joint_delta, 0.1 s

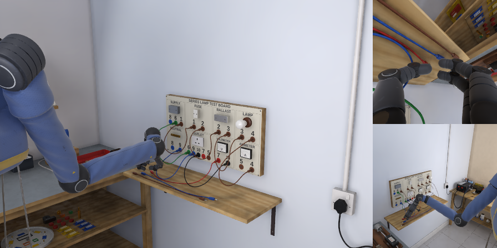R joints 29 -7 31 77 -59 -79 -70, 946 -239 862, 44 33 -84, -27 94 23, 12, tips 0 -18 159, 15 17 160, -15 17 160. Torso joints 887. Base. Camera -832 -1059 1577, 92 31 -24, 32 -95 -1

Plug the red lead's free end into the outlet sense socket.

R540518527439472496471499i500500500m500500500 B500500500
